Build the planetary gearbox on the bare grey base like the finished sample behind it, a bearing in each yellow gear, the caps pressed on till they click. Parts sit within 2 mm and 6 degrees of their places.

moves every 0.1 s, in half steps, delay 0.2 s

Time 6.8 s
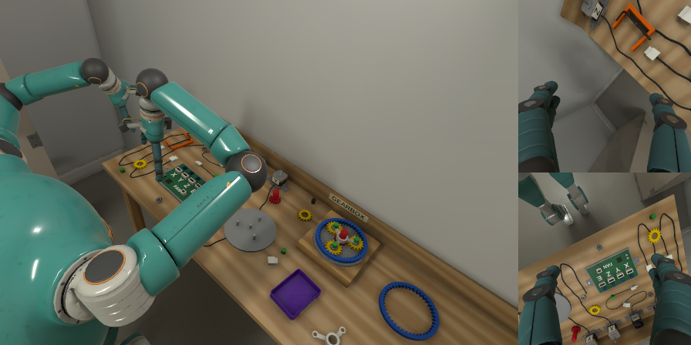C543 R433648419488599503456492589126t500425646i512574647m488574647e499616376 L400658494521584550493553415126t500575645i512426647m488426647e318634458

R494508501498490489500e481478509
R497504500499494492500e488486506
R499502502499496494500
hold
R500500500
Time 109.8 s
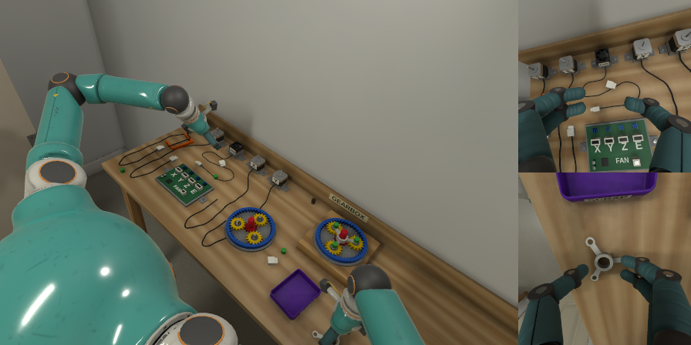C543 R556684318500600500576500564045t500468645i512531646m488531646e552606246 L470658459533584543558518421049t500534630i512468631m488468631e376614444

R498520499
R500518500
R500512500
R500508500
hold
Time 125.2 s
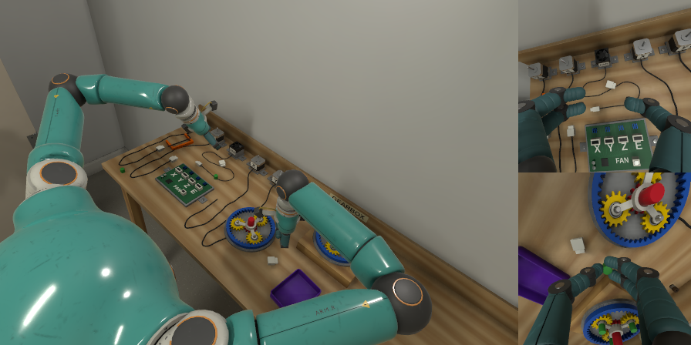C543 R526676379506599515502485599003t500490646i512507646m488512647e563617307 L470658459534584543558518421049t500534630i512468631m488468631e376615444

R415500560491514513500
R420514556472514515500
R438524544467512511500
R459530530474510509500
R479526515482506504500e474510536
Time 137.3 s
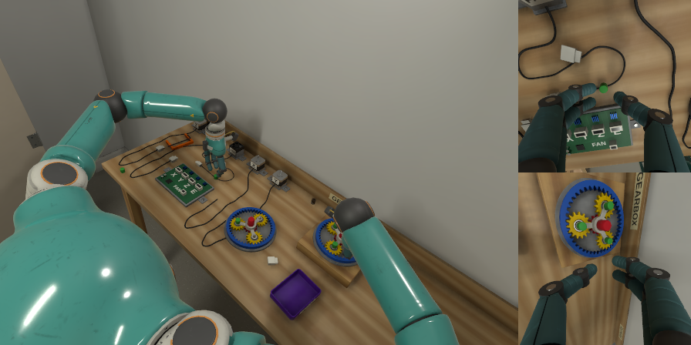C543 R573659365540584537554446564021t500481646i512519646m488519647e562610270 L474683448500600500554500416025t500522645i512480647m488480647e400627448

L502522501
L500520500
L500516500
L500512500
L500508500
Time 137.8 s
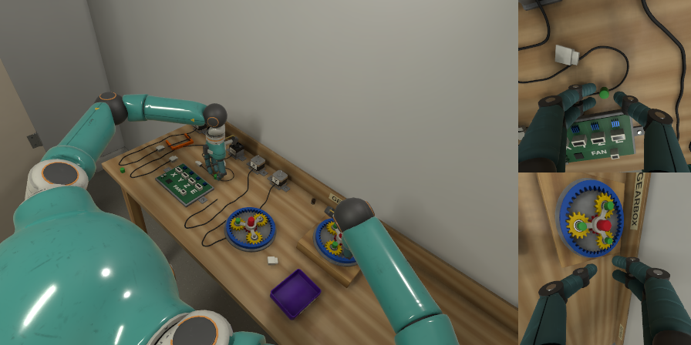C543 R573659365540584537554446564021t500481646i512519646m488519647e562610270 L474688449500600500554500416025t500522645i512480647m488480647e400629448

hold
hold
hold
Lt500495500i500505500m500505500
L501502498
Lt500495500i500505500m500506500
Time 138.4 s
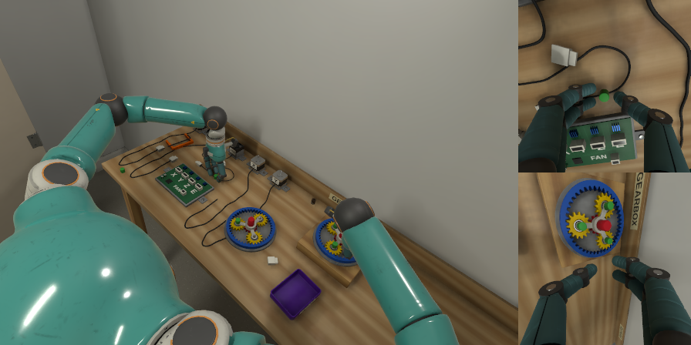C543 R573659365540584537554446564021t500481646i512519646m488519647e562610270 L474690449500600500554500416025t500522645i512480647m488480647e400630448

Lt500495500i500505500m500506500
Lt500495500i500505500m500505500
Lt500495500i500505500m500506500
Lt500495500i500505500m500506500
Lt500501500i500506500m500506500
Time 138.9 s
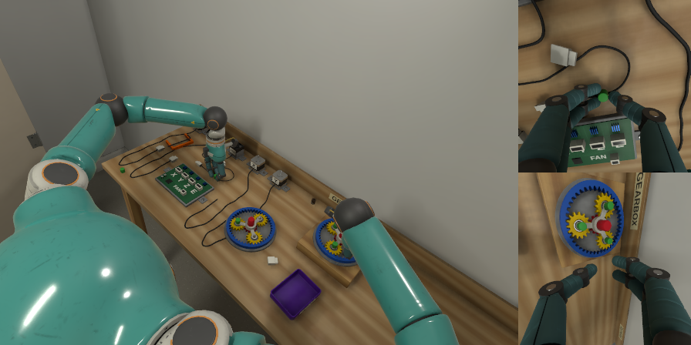C543 R573659365540584537554446564021t500481646i512519646m488519647e562610270 L475690449500600500554500416009t500514645i512488647m488487647e400630448

Lt500498499i500502499m500502499
Lt500494498i500503498m500504498
Lt500490496i500504497m500505497
L500498500t500490496i500505498
L500492500t500491496i500506498m500507497
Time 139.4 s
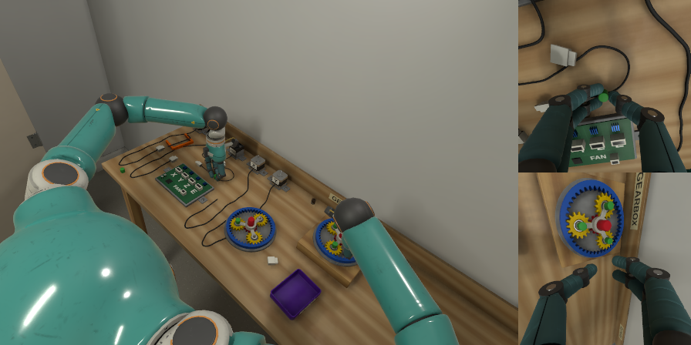C543 R573659365540584537554446564021t500481646i512519646m488519647e562610270 L475690448500600500554500416005t500512646i512490647m488490647e400630448

L500484500
L501478498501500498500
L511466485511500488500
L522456466521500478500e486474499
R498500499 L538464444528502468500
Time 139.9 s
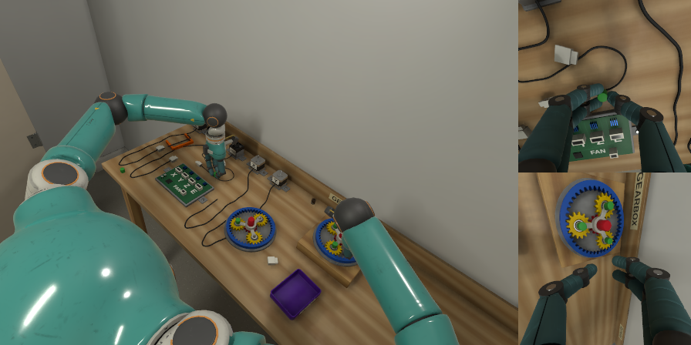C543 R573659365540584537554446564021t500481646i512519646m488519647e562610270 L475686448502600501554500416004t500511645i512490647m488490647e400629448

L551478426530502462500
L558488416525502459500
L562492414514502463500
L565496413495502486500
L567498417477502515500
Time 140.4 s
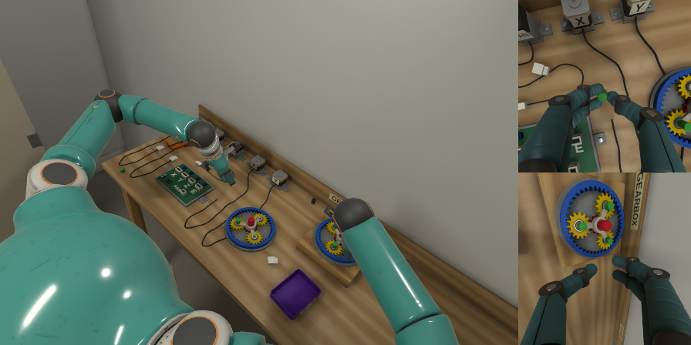C543 R573659365540584537554446564021t500481646i512519646m488519647e562610270 L488679430533591525553503416004t500511645i512490647m488490647e400627448

L570498420471502533500
L567498425472502542500
L554498435480500538500
L538500451486500529500e585488457
L525500469492500519500
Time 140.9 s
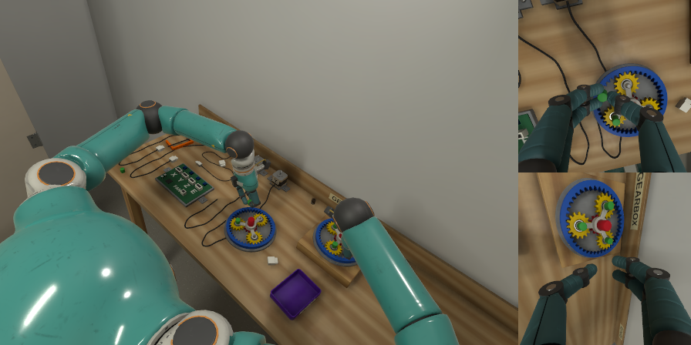C543 R573659365540584537554446564021t500481646i512519646m488519647e562610270 L506678408514599506553497415004t500511645i512490647m488490647e430630442

L516500482496500509500
L506500492499500504500
L502500497
L501500498499500502500
hold
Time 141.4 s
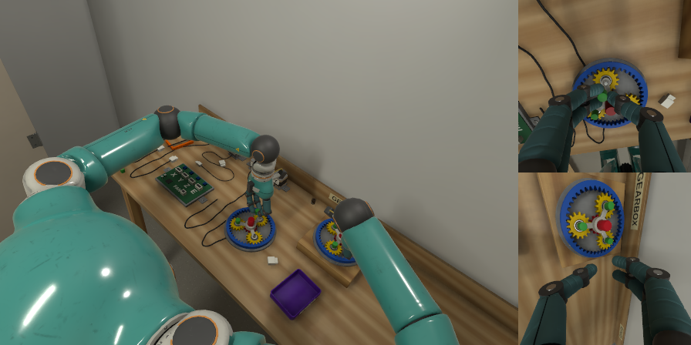C543 R573659365540584537554446564021t500481646i512519646m488519647e562609270 L511678402500600500553500415004t500511645i512490647m488490647e444628434

hold
hold
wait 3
L505504504
L509508504
L510512503
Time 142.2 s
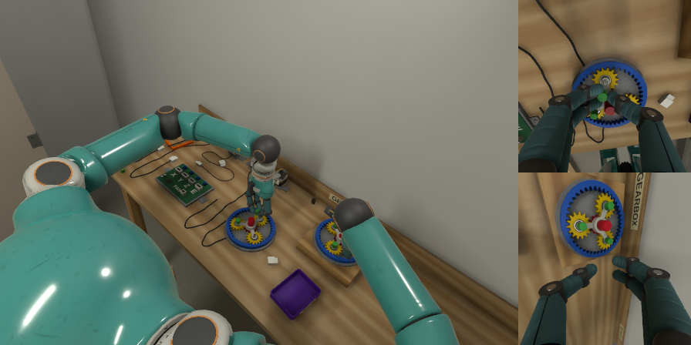C543 R573659365540584537554446564021t500481646i512519646m488519647e562609270 L511678402500600500553500415004t500511645i512490647m488490647e444628434

L510512503
L506510502503500500500
L503508500
L503508500500500500500
L502510501
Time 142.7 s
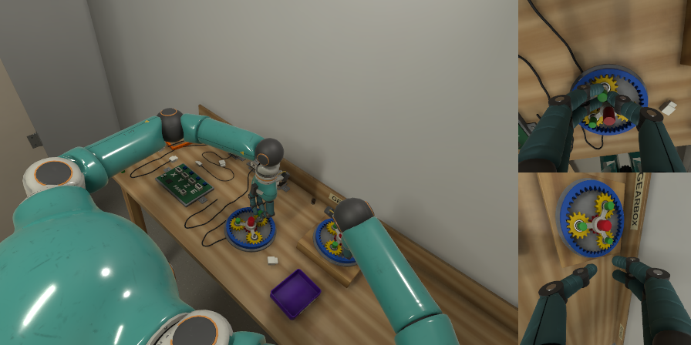C543 R573659365540584537554446564021t500481646i512519646m488519647e562609270 L513681403500600501553501415004t500511645i512490647m488490647e446629433

L500510500
L500508500
L500508500
L500508500
hold
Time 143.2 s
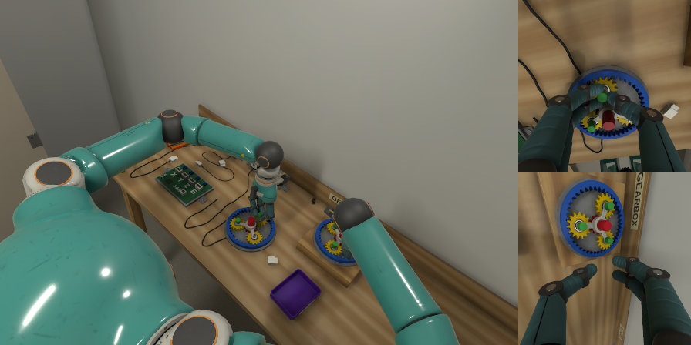C543 R573659365540584537554446564021t500481646i512519646m488519647e562609270 L513683402500600501553501415004t500511645i512490647m488490646e446630433

L499502502
hold
hold
hold
Lt500494498i500505498m500505498
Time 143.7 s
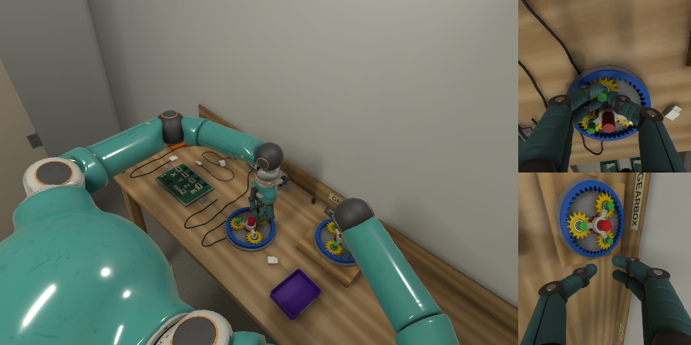C543 R573659365540584537554446564021t500481646i512519646m488519647e562609270 L513684403500600501553501415004t500511645i512491647m488490646e446631433

Lt500498499i500502499m500502499
Lt500501500i500499500m500499500
Lt500502500i500498500m500498500
Lt500503500i500496500m500497500
Lt500504500i500495500m500496500
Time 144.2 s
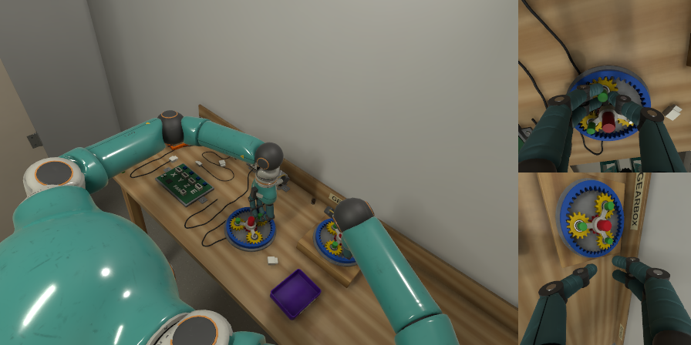C543 R573659365540584537554446564021t500481646i512519646m488519647e562609270 L513684403500600501553501415006t500513645i512490647m488489647e446631433

Lt500505500i500492500m500493500
Lt500504500i500494500
Lt500503500m500497500
Li500499500m500499500
L500498500
